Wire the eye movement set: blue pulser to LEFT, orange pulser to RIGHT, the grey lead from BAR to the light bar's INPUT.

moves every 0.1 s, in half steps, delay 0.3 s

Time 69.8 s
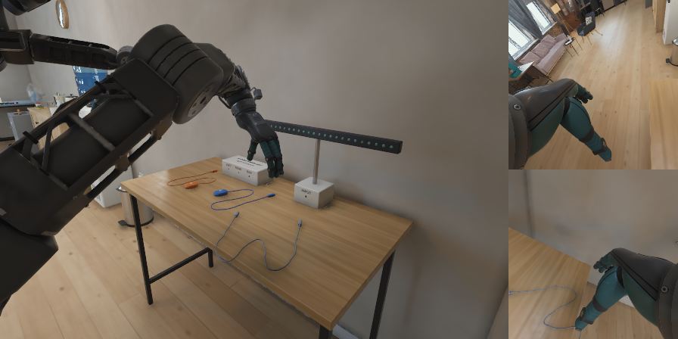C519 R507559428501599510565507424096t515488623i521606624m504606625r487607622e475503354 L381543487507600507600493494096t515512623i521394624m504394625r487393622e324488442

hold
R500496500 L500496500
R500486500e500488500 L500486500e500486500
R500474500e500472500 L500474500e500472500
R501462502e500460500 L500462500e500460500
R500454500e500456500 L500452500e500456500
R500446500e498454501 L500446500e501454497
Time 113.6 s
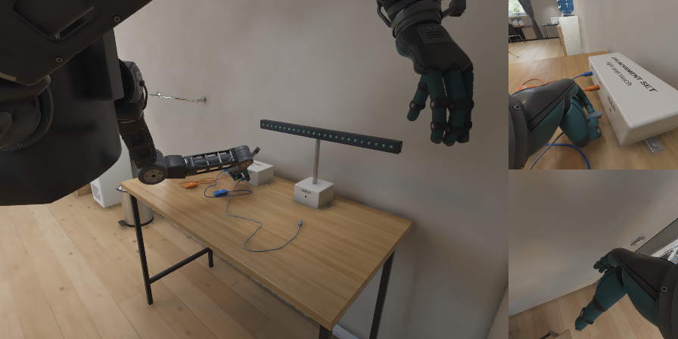C519 R569519359507599507500507400096t515488623i521606624m504606625r487607622e496463323 L487623559533587537575500434001t518466606i519445609m506455562r490457555e411579478

hold
L500502504
L502502511
L505500511
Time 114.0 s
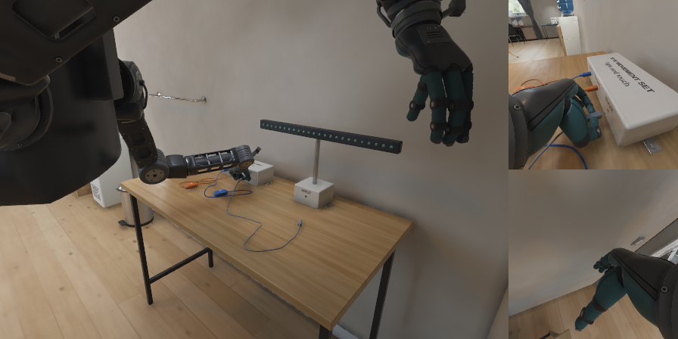C519 R569519359507599507500507400096t515488623i521606624m504606625r487607622e496463323 L487623559533587537575500434001t518466606i520445609m506455562r490457555e411579478

L506500510
L507500508
L507500508
L507498508t501496498i501510493
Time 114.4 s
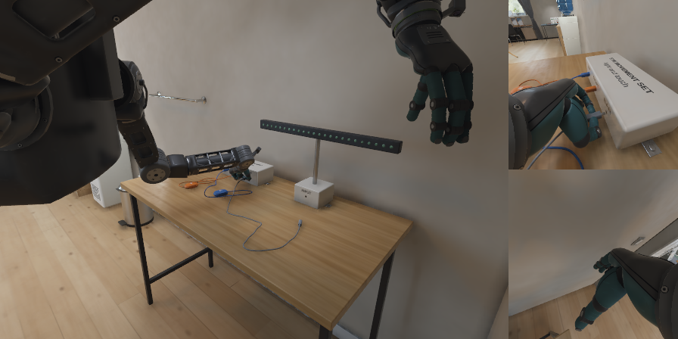C519 R569519359507599507500507400096t515488623i521606624m504606625r487607622e496463323 L487624561533587537575500434001t518466606i520445609m506455562r490457555e413578479

Lt501495497i501511492
Lt502493497i502512492
Lt501492496i502514491
Lt501491495i501515490
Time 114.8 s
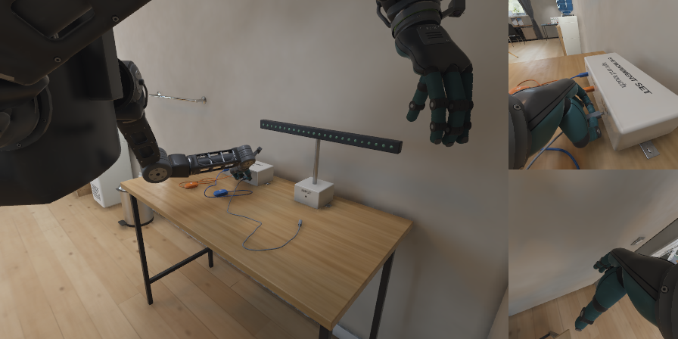C519 R569519359507599507500507400096t515488623i521606624m504606625r487607622e496463323 L488624562533587537575500434001t518466606i519445609m506455562r490457555e414578480

L504498502t502490495
Lt503487493i504517488r500500501
L508496505500496500500t503481488i505523481m500500501
L511492507500492500500t504480488i506523481
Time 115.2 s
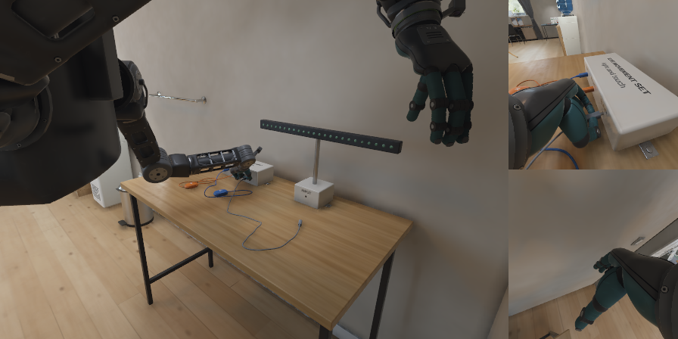C519 R569519359507599507500507400096t515488623i521606624m504606625r487607622e496463323 L488624562533587537575500434001t517466606i519445609m506455562r490457555e414578480

L514490512500490500500t504478487i506525480
L515490514502490499500
L517488516
L519488519502498499500
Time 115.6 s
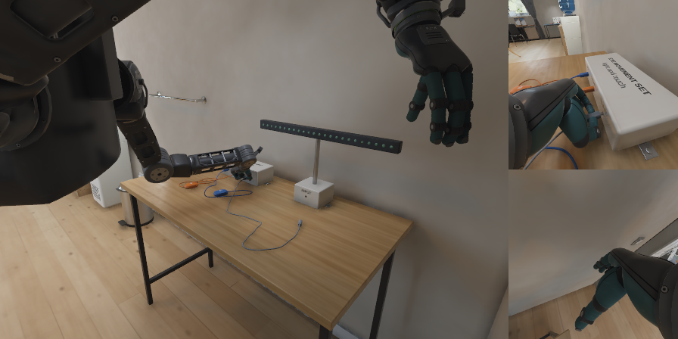C519 R569519358507599507500507400096t515488623i521606624m504606625r487607622e496463323 L488624562531587538578499437001t517466606i519445609m506455563r490457556e417578480

L519490519
L516492518
L514494515t505478486i506525481m500500499r500500499
L515494517
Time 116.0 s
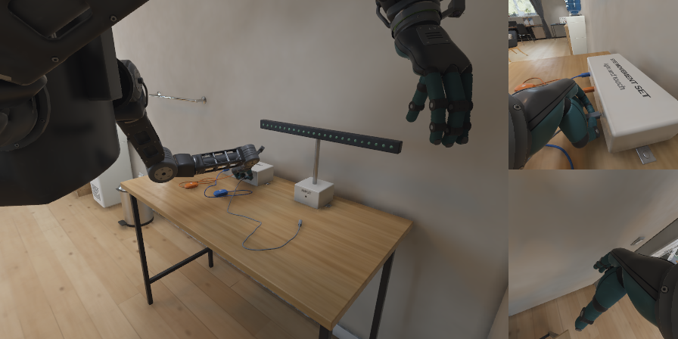C519 R569519358507599507500507400096t515488623i521606624m504606625r487607622e496463323 L490623563529587539580500440000t516465606i518444609m506455563r490457556e419577480

hold
hold
L508496509
L502498503
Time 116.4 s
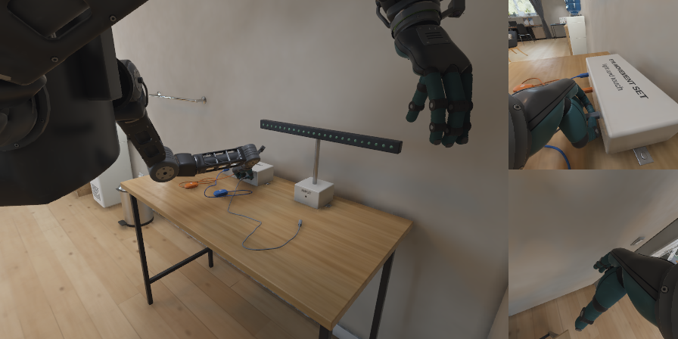C519 R569519358507600507500507400096t515488623i521606624m504606625r487607622e496463323 L490623563529587539580500440000t515465605i518444609m506455562r490457555e420577480

L499500498
L497502495
hold
Lt504482488i505522484r500499500
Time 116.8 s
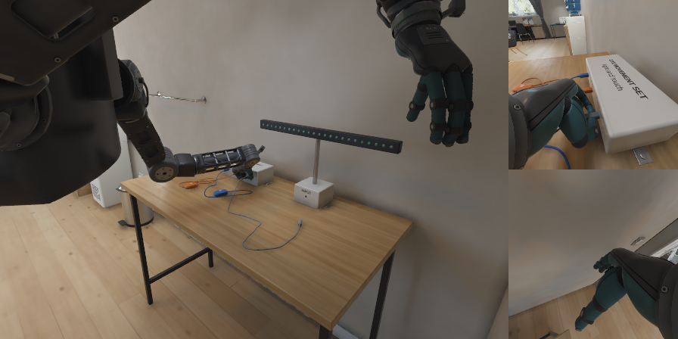C519 R569519359507599507500507400096t515488623i521606624m504606625r487607622e496463323 L490623563530587540580500440000t516465606i518445610m506455562r490457555e418578480

Lt503485491i504519487
Lt503484490i504519486
Lt502487493i503516490
Lt501495498i501506497
L502502499t500501500i500499500
Lt500503501i499497500
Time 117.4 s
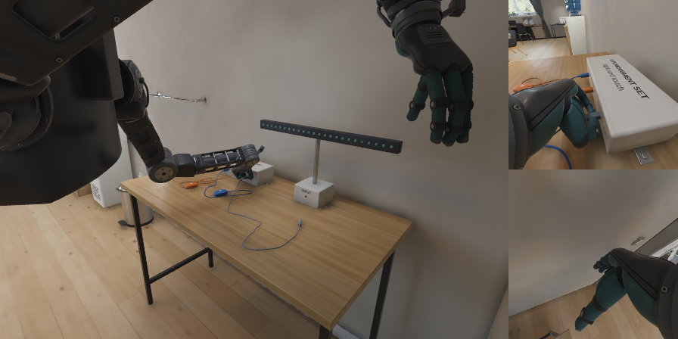C519 R569519359507599507500507400096t515488623i521606624m504606625r487607622e496463323 L489623563530587539580500440000t517465606i519445610m506455562r490456555e418578479

Lt500505501i499495500
Lt499511501i498488498m500501505r500502504
Lt500508500i498488497m500502507r500503506
Lt501502499i500494498m500501508r500501506
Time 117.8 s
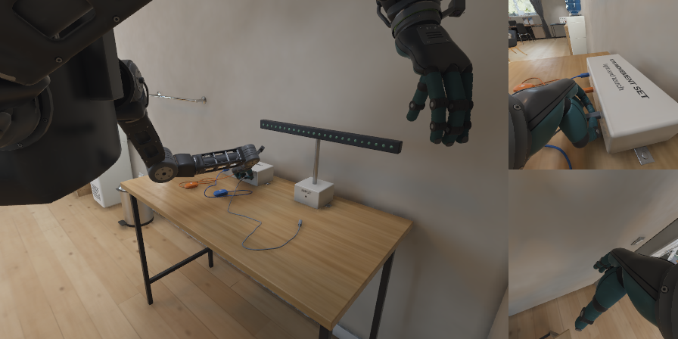C519 R569519359507599507500507400096t515488623i521606624m504606625r487607622e496463323 L489623563530587539580500440004t517467607i518442610m506455562r490456555e418578479

L498494501m500500506r500501506
L494474494i500502500m500500505r500501505
L491456482m500500503e480500502
L506464452502498499500i500501500e487506489
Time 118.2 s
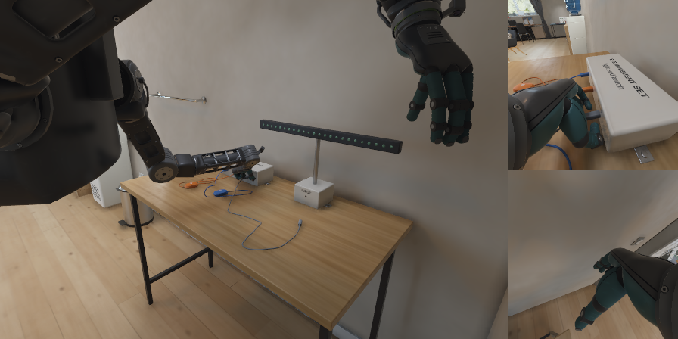C519 R569519359507599507500507400096t515488623i521606624m504606625r487607622e496463323 L489623563530587539580500440016t517475607i517431607m506457570r490458561e418578479

L528482422e502514473
L542498404503498498500e517518462
L550502404503496498500e524518462
L550504409503496498500e531516462
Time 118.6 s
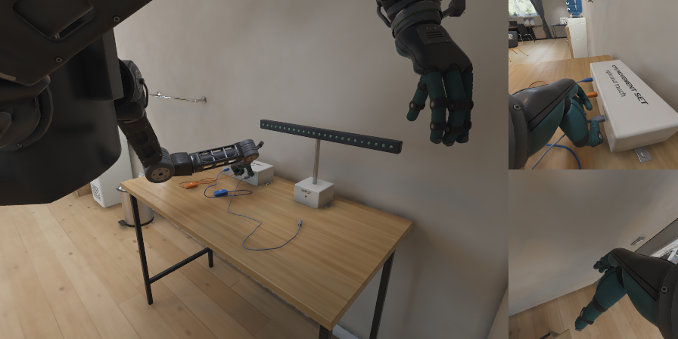C519 R569519359507599507500507400096t515488623i521606624m504606625r487607622e496463323 L490616556530586540580500441013t517473606i517433607m506457574r490460566e416579477

L552504408503498498500e533514461
L551504406503498498500e533510459
L551504406503498498500e538508458
L551504406503496498500e540508457
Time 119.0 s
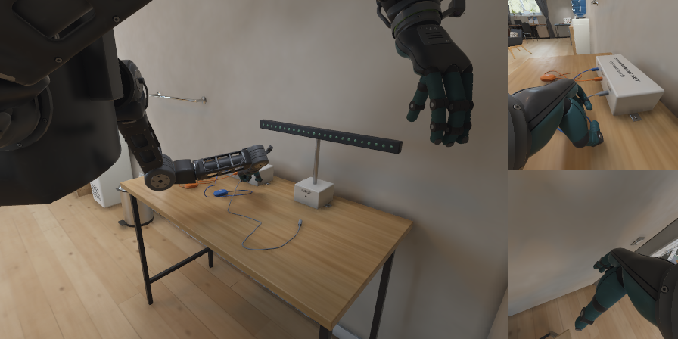C519 R569519359507599507500507400096t515488623i521606624m504606625r487607622e496463323 L500616536531585543582500442013t517473606i517433607m506457574r490460566e422583469

L551504406e541506456
L551504406502498499500e543502455
L549504407503498498500e545498454
L549504407503498498500e546496453
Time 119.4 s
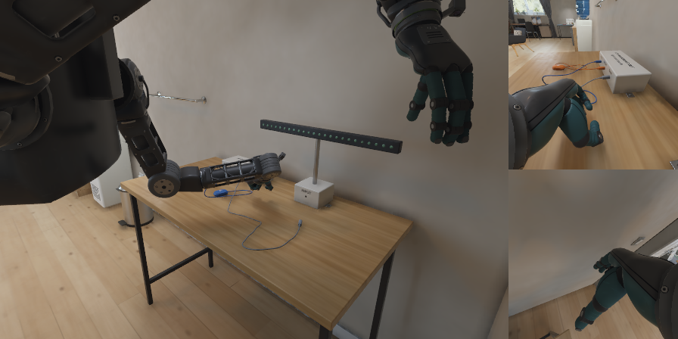C519 R569519359507599507500507400096t515488623i521606624m504606625r487607622e496463323 L511617516531583546583500444013t517473606i517433607m506457574r490460566e430585459

L551504406503498498500e548492452
L551504406503496498500e550488451
L551504406502496496500
L551506406502498496500
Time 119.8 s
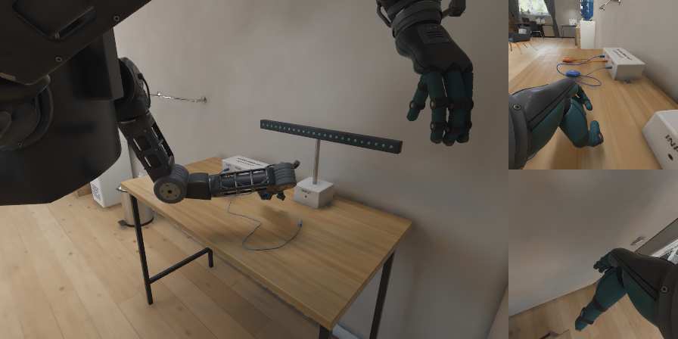C519 R569519359507599507500507400096t515488623i521606624m504606625r487607622e496463323 L522618496531581549584501445013t517473606i517433607m506457574r490460566e440584449

L548510410e552476471
L537520431502498499500e546476491
L523526458502498499500e534480498
L510520478e518490499
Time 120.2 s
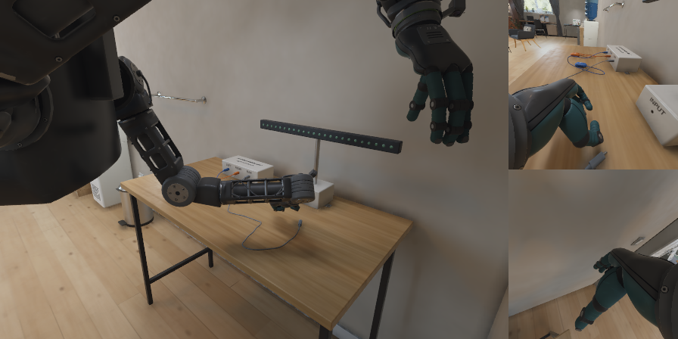C519 R569519359507599507500507400096t515488623i521606624m504606625r487607622e496463323 L533619476532580551585500447013t517473606i517433607m506457574r490460566e451579440

L502508492
hold
hold
hold
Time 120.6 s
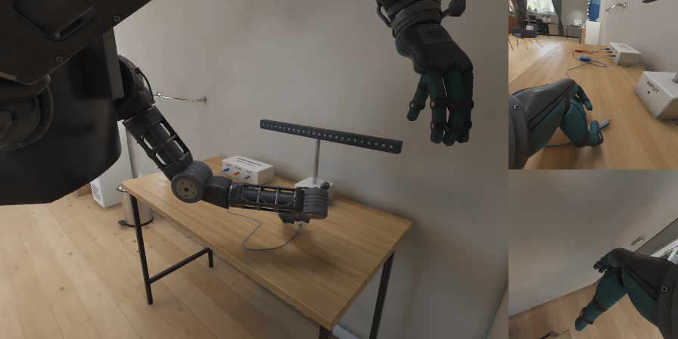C519 R569519359507599507500507400096t515488623i521606624m504606625r487607622e496463323 L537623467532579553585500448013t517473606i517433607m506457574r490460566e456577440

L515514517490494506500
L526528531481490511500
L526532527480490510500e552460513
L513536513484494508500e539468514
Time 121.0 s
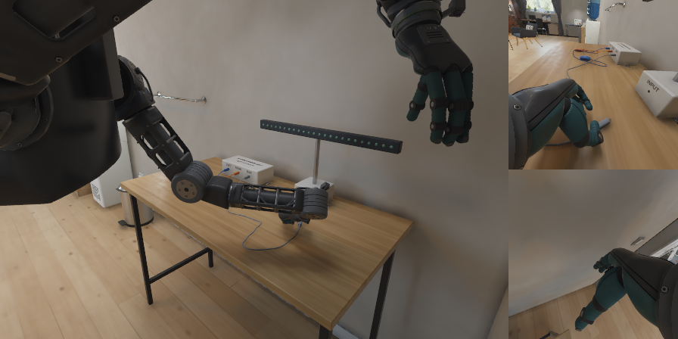C519 R569519359507599507500507400096t515488623i521606624m504606625r487607622e496463323 L537623468531579552586500448013t517473606i517433607m506457574r490460566e458575440

L500532504491496505500e523482507
L498520501e510494501
Le502498499
hold
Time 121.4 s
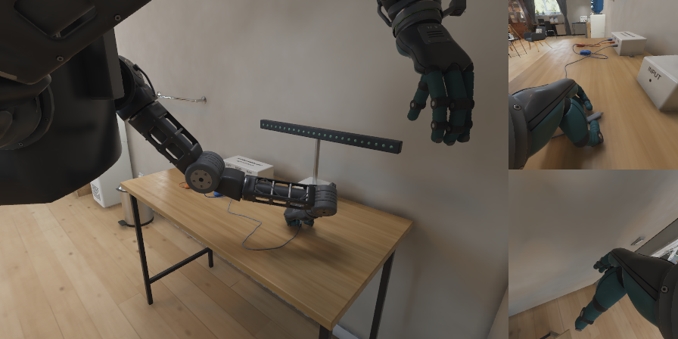C519 R569519359507599507500507400096t515488623i521606624m504606625r487607622e496463323 L541631472522587543589500454013t517473606i517433607m506457574r490460566e467569442

Lt500499500i500502500
Lt500496499i500505499m500500498r500500498
Lt500492498i501508497m500500497r500500497
Lt501488497i502511496m500500497
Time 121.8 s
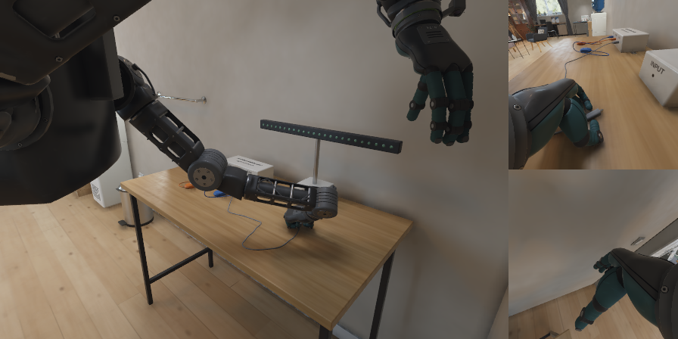C519 R569519359507599507500507400096t515488623i521606624m504606625r487607622e496463323 L541631472522587543589500454013t518472605i518433607m506457574r490460566e467568442

Lt501489497i502509497m500500497r500500497
Lt500492498i501507498m500500497r500500497
Lt500492497i501508497m500500497
Lt500492497i501509497m500500497r500500497
